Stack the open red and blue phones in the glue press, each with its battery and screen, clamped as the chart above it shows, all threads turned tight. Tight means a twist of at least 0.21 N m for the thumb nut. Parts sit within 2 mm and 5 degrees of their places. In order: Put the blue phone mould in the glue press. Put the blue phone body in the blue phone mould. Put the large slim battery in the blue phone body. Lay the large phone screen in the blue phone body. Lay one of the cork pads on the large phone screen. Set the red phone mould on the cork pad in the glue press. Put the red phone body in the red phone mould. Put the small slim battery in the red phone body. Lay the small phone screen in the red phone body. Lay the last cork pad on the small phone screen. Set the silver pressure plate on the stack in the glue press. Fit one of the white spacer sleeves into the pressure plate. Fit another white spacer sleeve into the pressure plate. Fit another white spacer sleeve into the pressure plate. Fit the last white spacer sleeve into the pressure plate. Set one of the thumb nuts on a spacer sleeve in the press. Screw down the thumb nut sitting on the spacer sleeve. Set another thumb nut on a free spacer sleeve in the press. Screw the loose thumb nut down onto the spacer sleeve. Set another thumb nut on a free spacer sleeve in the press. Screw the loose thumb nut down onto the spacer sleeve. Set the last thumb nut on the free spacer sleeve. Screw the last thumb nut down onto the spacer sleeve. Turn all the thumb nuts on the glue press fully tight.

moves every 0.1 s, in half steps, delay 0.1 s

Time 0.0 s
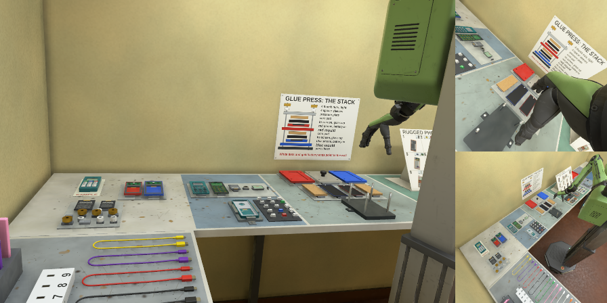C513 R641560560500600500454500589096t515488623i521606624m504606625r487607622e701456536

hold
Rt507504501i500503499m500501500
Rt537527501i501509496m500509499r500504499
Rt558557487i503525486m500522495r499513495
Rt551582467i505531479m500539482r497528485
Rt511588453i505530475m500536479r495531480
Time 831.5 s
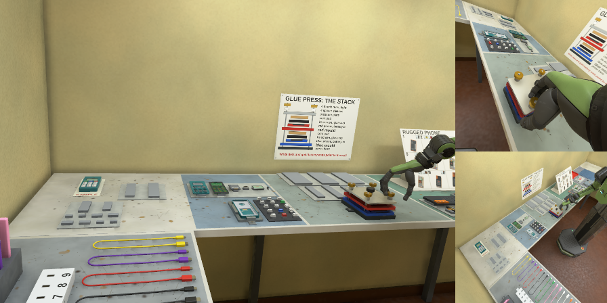C513 R658597541490599488421499561051t515515624i520578626m504583626r487579622e756538527

R499502503m500486497
R494500507m500486497
R493500510502502499500m500487497
R491500509
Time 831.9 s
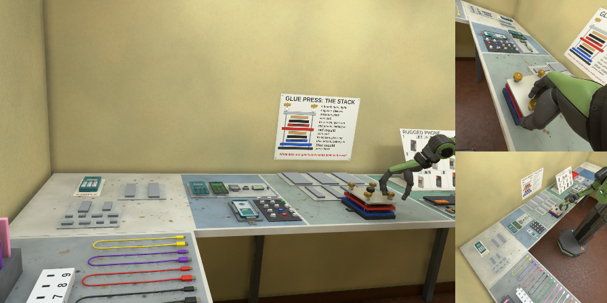C513 R656597542490599489421499561048t515515624i520578626m504576625r487579622e754539528

R489500505502500499500
R490498498m500495498
R498498495m500498499
R504498494m501500500
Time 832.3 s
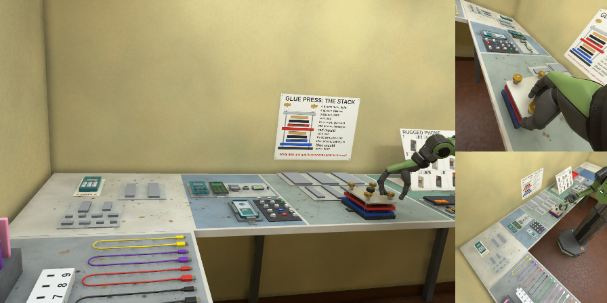C513 R655597542490599489421499561045t515515624i520578626m504571624r487579622e753540526

R508500494m501501500
R512502492498500501500m501501500
R514502492m500501500
R516502491499500498500
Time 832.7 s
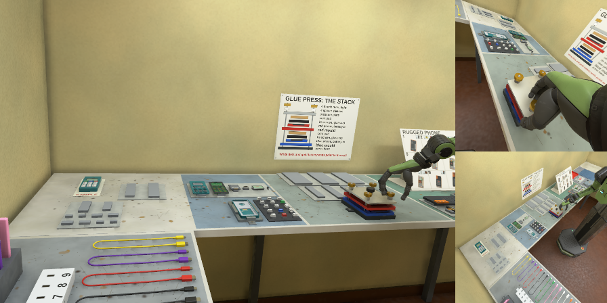C513 R656597541490599488421499561049t515515624i520578626m504579625r487579622e755539526

hold
R506504495499500498500m500494500
Rm500492500
Rm500491500
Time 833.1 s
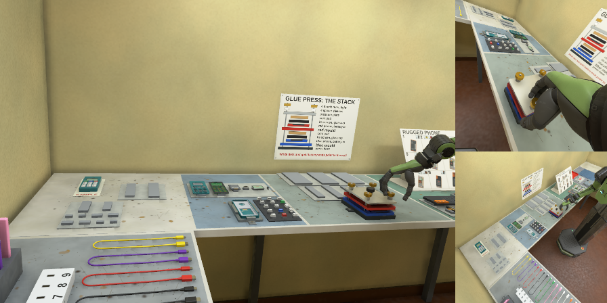C513 R657597540490599488420499561051t515515624i520578626m504582626r487579622e755538526

Rm500490499
Rm500489499
R507502497
R511504495502496499500m500488498
R516504493502492499500
R520506491502494499500m500486497
R520506491501496497500m500484497
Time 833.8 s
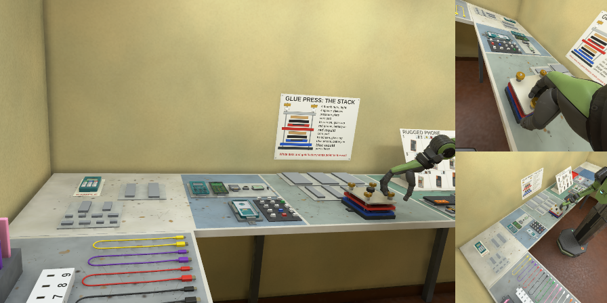C513 R658597540490599489418498558052t515515624i520578626m504585626r487580622e757537526

R522506490m501481497
R524506489498500496500m501479496r501497499
R522508490498500496500i501500499m501476495
Rm501472494r501494499
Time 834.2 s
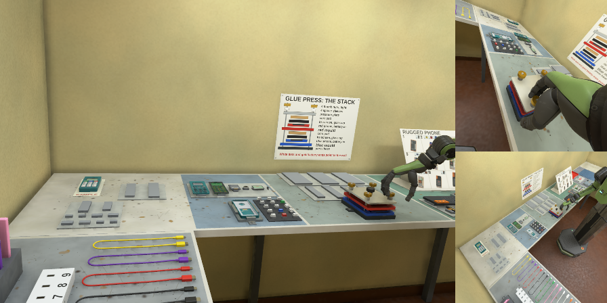C513 R659597539490599489417497556055t515515624i521579626m504590626r487583622e758536527

Rm501470493r501493499
Rm501468492r501492499
Rm500466491r501491499
Rm500465491
Ri499500501m501464490r501491499
R520506491m502462489r501490499
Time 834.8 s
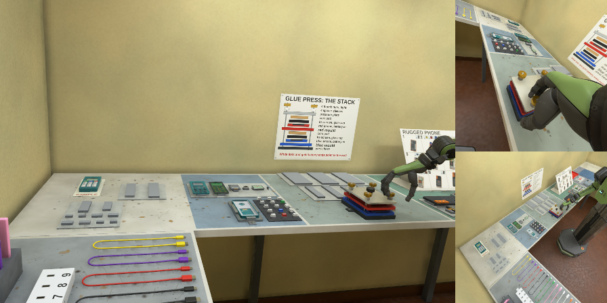C513 R659598539490599490417497555054t515515624i521578625m503589626r487582621e758536526

Rm502462488
Rr502490499
Rr502490499
Rm500462488r502489499
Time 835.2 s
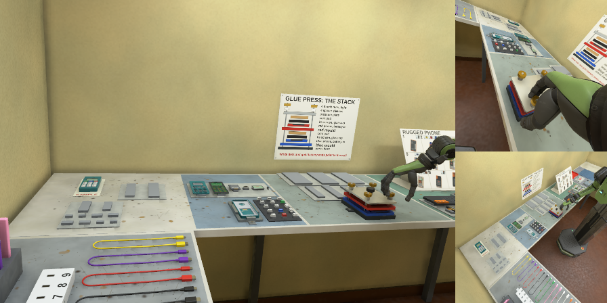C513 R659598540490599490417497555053t515515624i521578626m505588626r487581622e758536527

Rr501489499
Ri500500499m499462488r501488499
R524506489
R528508490
R532508492498500496500i500501500r502488498
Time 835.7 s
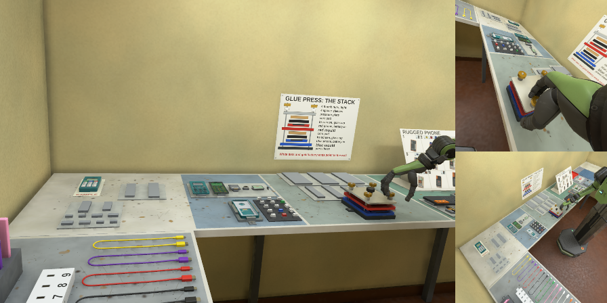C513 R659597539489599490416497555054t515515624i521578625m503588626r487581622e759535527

R534510493r502487498
R534510493
R535512495499504492500i500499500
R533512496r502486497
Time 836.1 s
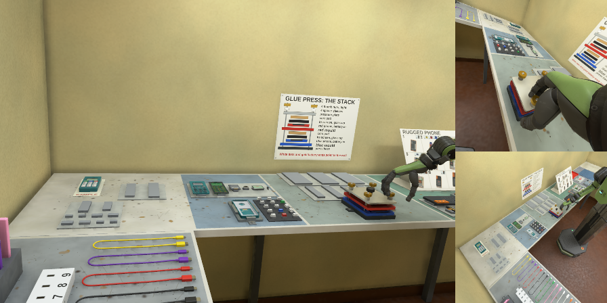C513 R660597540488599490415496553056t515515624i521580625m503591626r487581622e760533529

hold
Ri498496500
Ri498495500r502497499
Ri498494500r502498500
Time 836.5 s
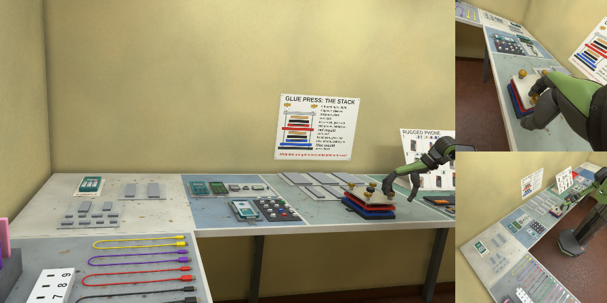C513 R661598539489599490415496553059t515515624i523582625m503594626r488572620e760533529

Ri497494500r502500500
Ri497493500r502501500
Rr502503501
Ri497492499r502504501
Ri497491499r502505501
Rr502506501
Ri497494499r502506501
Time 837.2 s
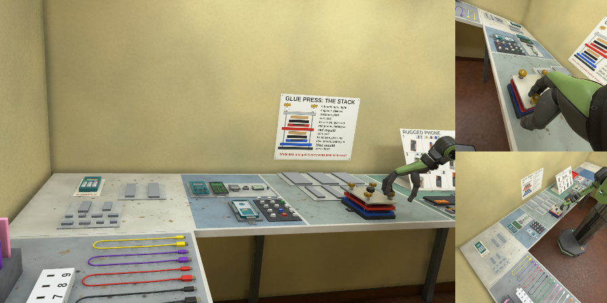C513 R661598539489599490415496553057t515515624i521577625m503595626r488574621e760533529

Rr501507501
Rr501508501
Ri497495499r501509501
hold
Ri497496499r502509501
Rm501455488
Rr502509501
Ri497497499
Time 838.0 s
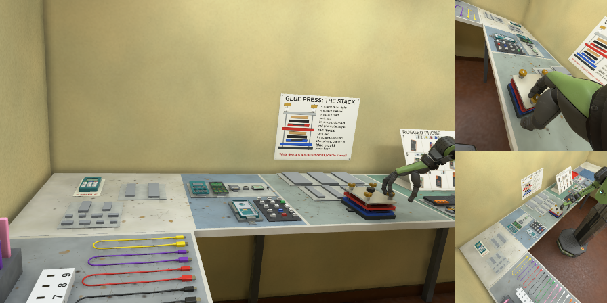C513 R661598539489599490415496553057t515515624i522577625m503596626r487577622e760533528

Rr502509500
Rr502509500
Ri496497500r502510500
hold
Ri496497500
hold
Ri496498499r503507500
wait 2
Ri495498500r503506501
hold
Rr503505501
R521510502
R513508505498508495500
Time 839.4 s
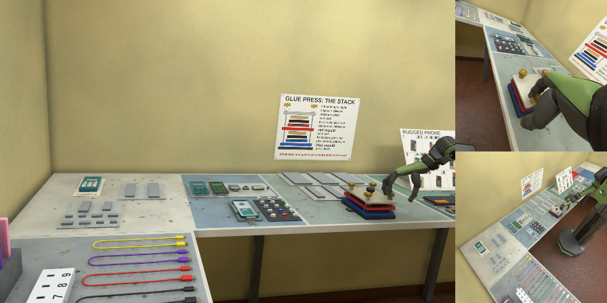C513 R661598539489599490415496553058t515515624i521578626m503596625r487580622e760533528

R504508509498510495500m502455488r503505500
R499506512498510495500i495499499m502455488
R495504513498510495500i495502499m501457488
R494504516498510496500i495507500r503508500
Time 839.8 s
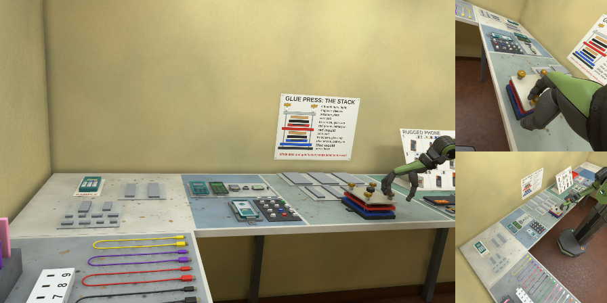C513 R659598540490599490418497557048t515515624i521568624m505587626r488581622e757536527

R495504518500508496500i495512501
R501504522i496518502r499496500
R503504527502504495500i496524503r499495500
R504504533506502493500i496529503r499495500
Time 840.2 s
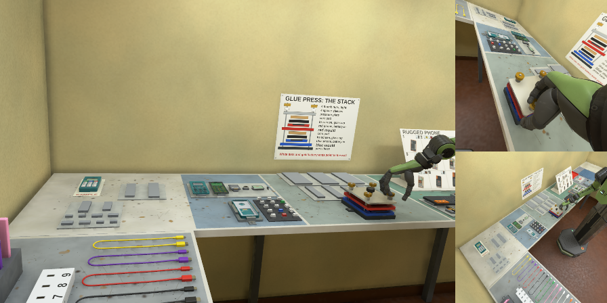C513 R657598541491599491419498558038t515515624i520559622m504577625r489581622e755538528

R505506540507500490500t500505500i499514505m500488497r498496500
R505504541509496490500t500506500i500512505m500499500r498489500
R509504544510494489500t500506500i500513504m500502500r499490500
R510506542511490491500t500505500m500503501r500494500
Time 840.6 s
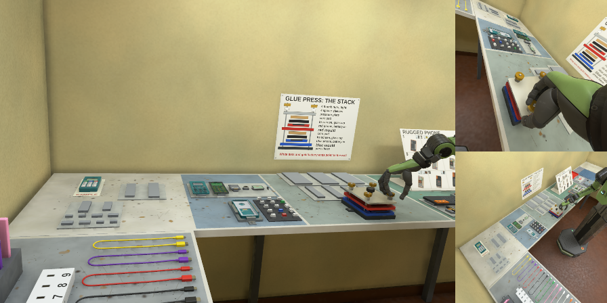C513 R656597542495600496416498554030t515520625i523555622m504576625r487571622e753539529

R503504512498500501500t500502500i498518503m500496500r500501500 B500500500
Ri497521504
Ri497521503
Ri497523503m500492499
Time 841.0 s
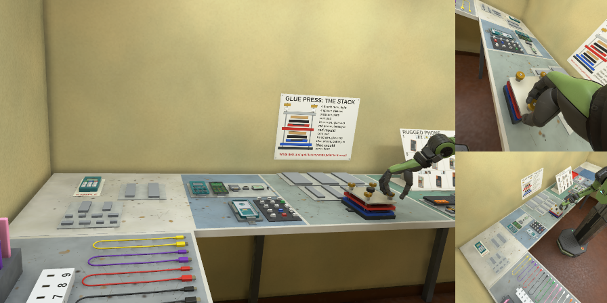C513 R657597542494600495416498554031t515522625i522559623m504577626r487572622e754539527

R499504518501502497500i497526503m500491499
Ri497528503m500490499
Ri496530503m500489498
Ri496533503m501488498
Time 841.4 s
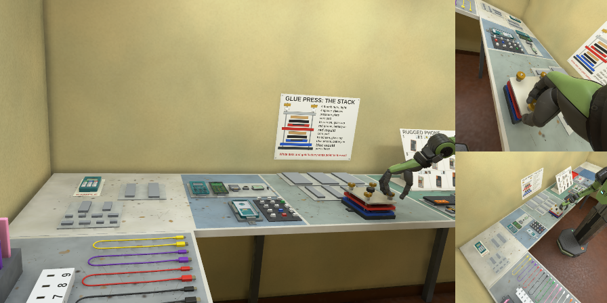C513 R657597542495600496415498553032t515522625i521560623m503577627r487572622e754539527

Ri495535502m501487497
Ri495537501m501486496
Rt500503500i497527503m501490497r500497500
Rt500506499i499510503m501493498r500493500
R497502519t501513497i500502501m501492497
R497500517t501519494i499497499m500490497
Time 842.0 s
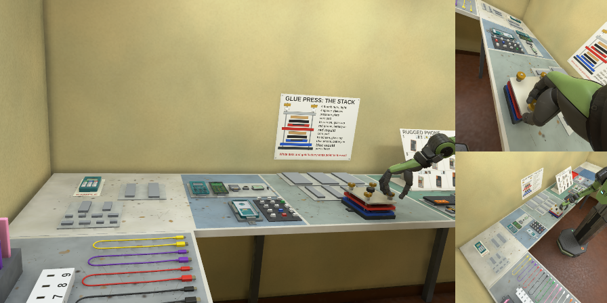C513 R657597542495600496415498553024t516528624i522558623m504577626r487568622e754539528

R498498514t501515496i499499500r501496499
R500494511t499491502i500512503m500493500r500503500
R504492509t498484504i500516504m500494500
R504490509t498484504i500518504m500493500
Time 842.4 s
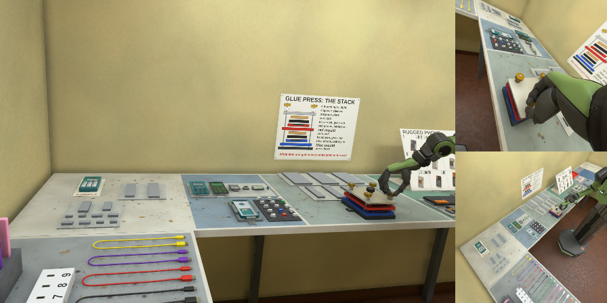C513 R656596542495600495416498554022t515530623i522560623m504573626r487568622e753539528

R504490509t500494502i499516503m500492499r500501500
R502486505t500499500i499504500m500492498
R500484500t500499500m500496499r500502500
R498486496t500495500i500500499m501502499r500506500
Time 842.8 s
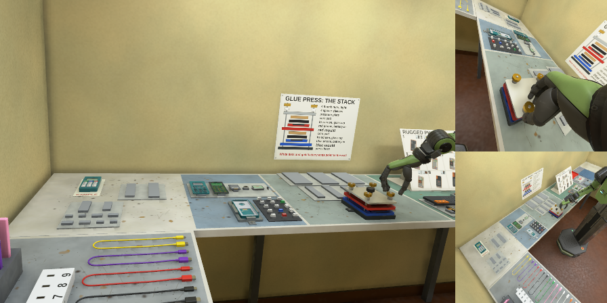C513 R657593543495600496416498554030t515524624i521573626m504566625r487569622e754538530

R497494499500500500500t500495500m500508500
hold
R499500503m500504500
Rm500502500
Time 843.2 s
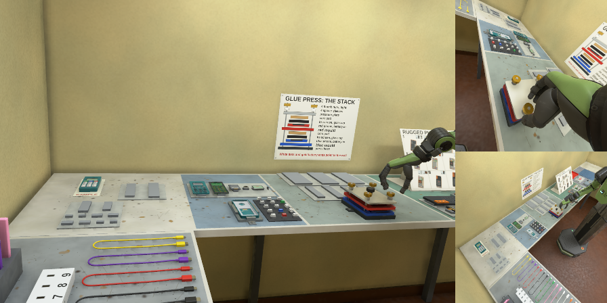C513 R656592543495600496416498554040t515520624i521574625m504573625r487575622e754538531

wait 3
R500500500
hold
hold
R495488502505496496500t500502500r500498500
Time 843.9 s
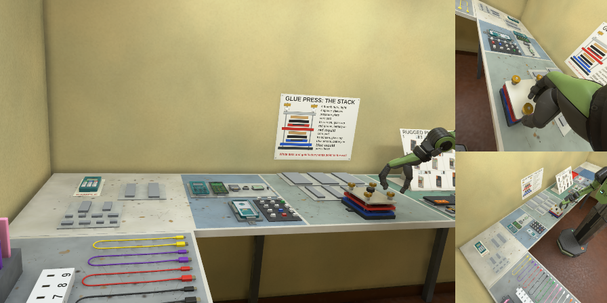C513 R656592543495600496416498554040t515520624i521574625m504574625r487575622e754538531

R485478507508494494500t501508499i500496500m500498500
R471482518514492492500t500504500i500499500m500499500
R454492529517488490500t501510498i500495499m500497499
R438498538521484488500t500497500i500501500m500499500
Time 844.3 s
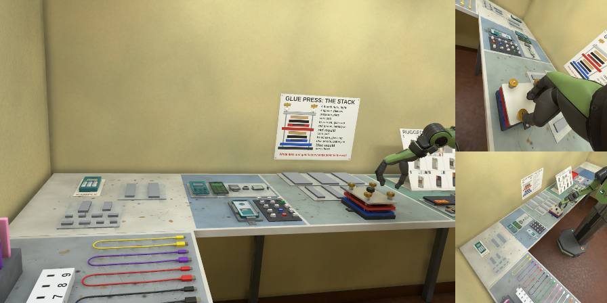C513 R651589547501600505413498549032t515526624i521572625m504573625r487573622e746543531

R433500545523480488500i500501500
R433500545524476489500i500502501
R438500543523476492500
R448498536519478494500
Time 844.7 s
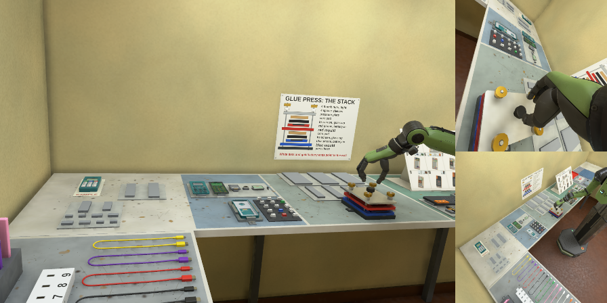C513 R637589557507597522406499534036t515522624i521573626m504572625r487573622e730551532

R457498530515482495500
R465500524514486496500
R472500521512488497500
R479502516510488498500
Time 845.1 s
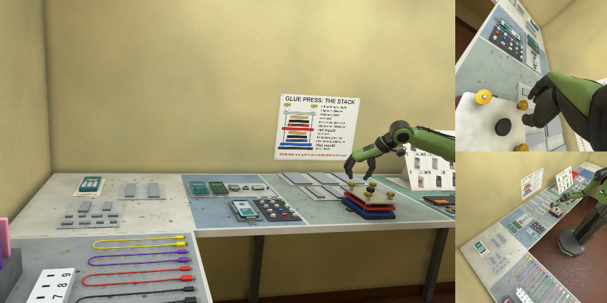C513 R629589563507594533403499522036t515522624i521573626m504572625r487573622e722553533

R484506509508488499500
R493514503506488499500
R498520501507488501500
R500526500506490499500
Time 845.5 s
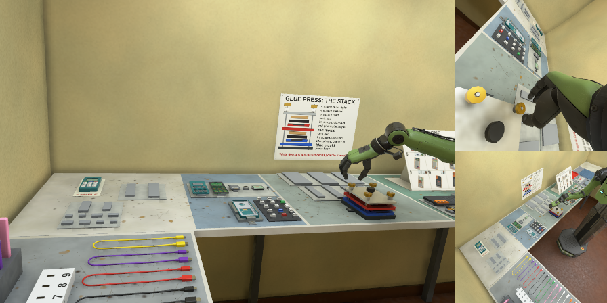C513 R627592565504592539401499514036t515522624i521573626m504572625r487573622e721553532

R500528500504492500500
R500528500502494499500
R502526499500496500500
R501516497
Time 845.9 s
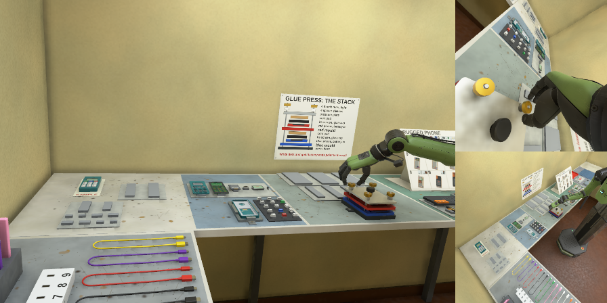C513 R627597565503591540400499509036t515522624i521573626m504572625r487573622e722553531

hold
R500500500
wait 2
R498500501
Rt500503501i500495500m500496501r500495500
Rt500504501i500494500r500494500
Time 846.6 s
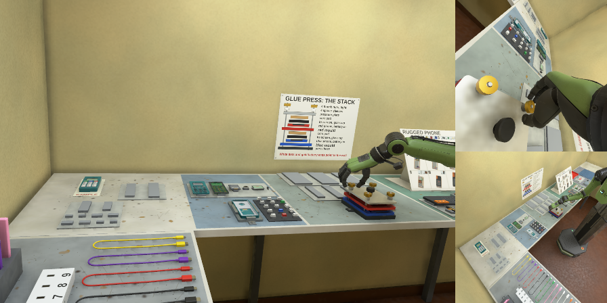C513 R627598565502591540400499509035t515522624i521572626m504572625r487572622e722553530

Rt500504500i500494500m500495500r500494500
Rt500506500i500494500m500494500r500494500
Rt500506500i500494500m500494500r500494500
Ri500499500m500494500r500494500
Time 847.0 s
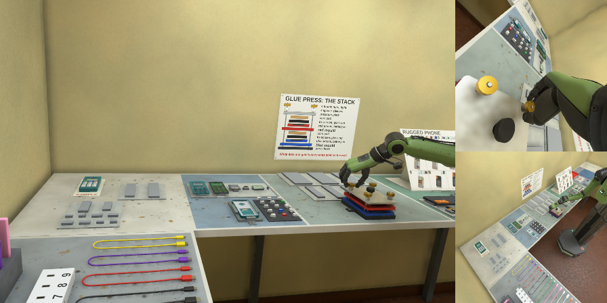C513 R627598565502591540400499509023t515528625i521566626m504565626r487564622e722553530

Rt500500499m500494499r500494500
R500500500t500507498i500493498m500498499r500495500
Rt501518494i499486496m500496497
Rt502522493i499485495m500495497
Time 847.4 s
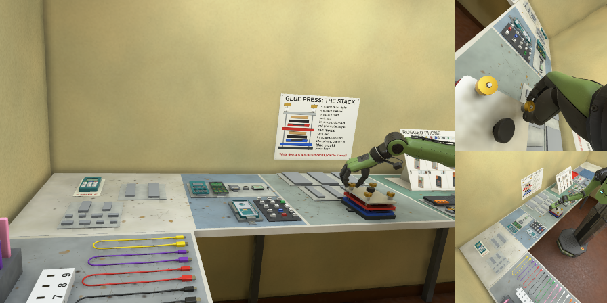C513 R627598565503591540400499509021t515528624i521565626m504563625r487557622e721554530

Ri499486496
R498496501493510503500
R496496502486522502500t502521493i500485495m501494498
R497496503482528504500t502522493
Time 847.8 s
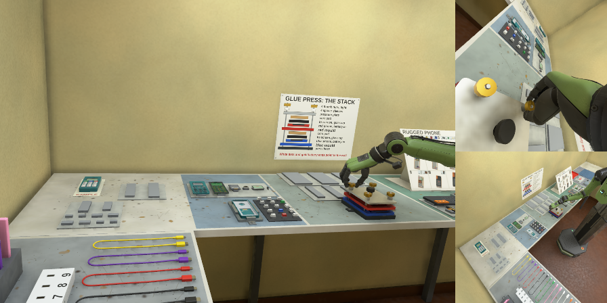C513 R627598565505593535401499517019t515529624i521564626m504562625r487557622e720554531

R497496503483528506500i499485495
R497496503483528506500t504524492i498484495
R497496503483528506500t505526491m500494498
R497496503484528507500t506529489i499482493m500493497
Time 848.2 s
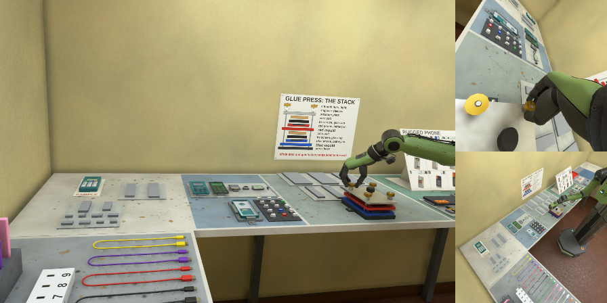C513 R627598565507597521407498537019t513529624i521564626m504562625r487557622e718554532

R497496503484528507500
R499496503484530509500
R499496503484530509500i499483494m501495498
R499496503485530511500
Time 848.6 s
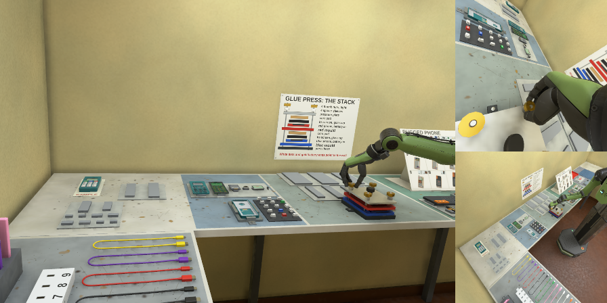C513 R627598566504600508417499556018t513529624i522563626m504561624r487557622e718553534

R499496503484530514500
R499496503485530515500
R499496503487528515500t508529489
R498496501491518510500
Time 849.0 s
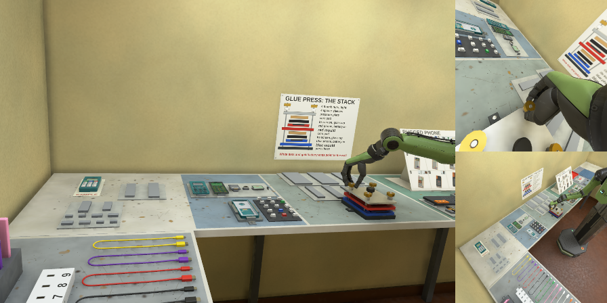C513 R627598566495600497431499573018t513529624i522563626m505561624r487557622e719553535

hold
R496496500
hold
R499500498500500500500
Rt509530489m500495499
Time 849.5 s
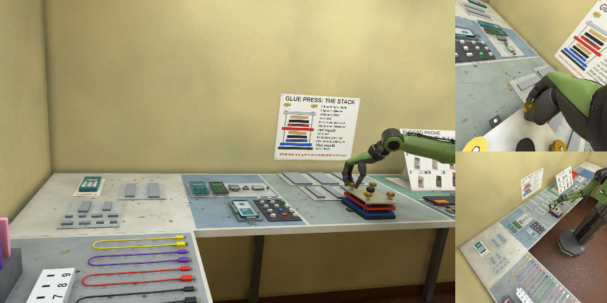C513 R627598566493600496433499575018t513529624i522563626m505561624r487557622e720552535

hold
hold
R496498500497504503500t507525491i498484494
R494496501496508506500t503511497i499493498m500498499
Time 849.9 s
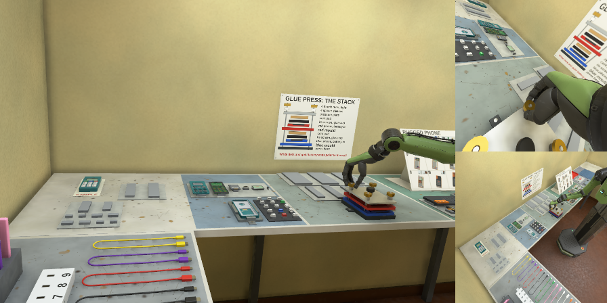C513 R627598566493600496434499575018t515530624i522564626m504561625r487557622e720552535

R496496500495510509500t500499500i501500500m500501500
R496496502493512510500t500499500i501502500m500502500r500502500
R498498501493512510500t500498500i500504500m500504500r500504500
R500500500493510510500t501498499i500505500m500505500r500505500
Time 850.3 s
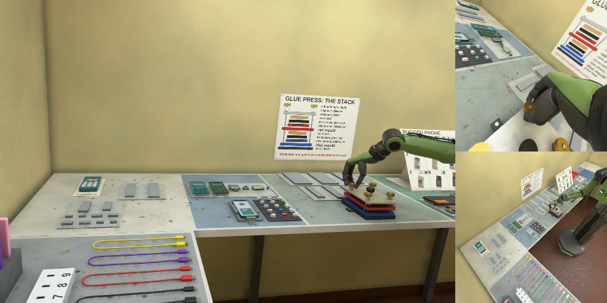C513 R627598566487599492440498580024t513525625i522565626m504563625r487558622e721552536

R500500500495510509500t502494499i500508500m500509500r500515500
R501500502496508506500
R503500501497504503500i499503499r500509500
Rt501500500
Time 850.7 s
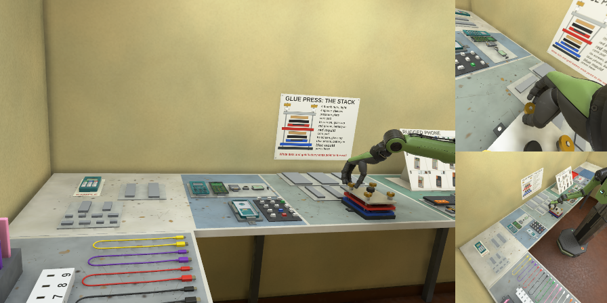C513 R626597566481598489446498584037t515520624i522573626m504571625r487572622e723551536

hold
hold
R499500498505492491500t500501500
R497500499511482484500
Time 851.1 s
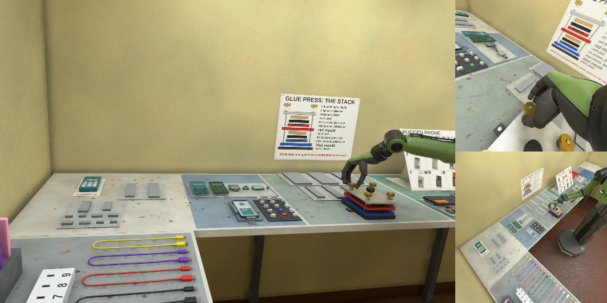C513 R627598566481598490445498584037t515521624i521572625m504572625r487573622e722551536

R497500499515474480500
R500502500515472480500
R500500500516470482500
R499500498517468484500
